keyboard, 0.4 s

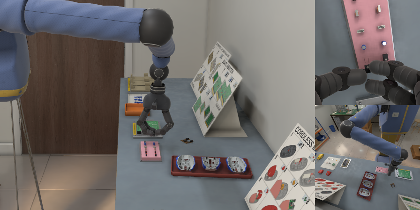R 6 725 2019, -5 100 -1, -98 -4 19, 0, tips 0 -12 158, 15 12 161, -15 7 159. Base. Camera 1554, 1 29 96, 100 -2 0

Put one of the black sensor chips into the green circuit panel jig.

> a15 r18 w51 q30 l1
